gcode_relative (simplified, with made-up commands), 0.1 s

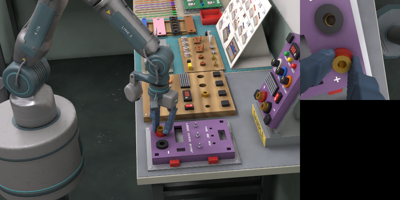R 398 -269 857, -9 4 -100, -67 74 8, 25. Base. Camera 1 -1546 1827, 24 81 -54, 94 -33 -7

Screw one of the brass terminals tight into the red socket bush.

G91 G1 X2.9 Y1.0 Z0.0 A-0.1 B0.0 C-11.9 S14.3
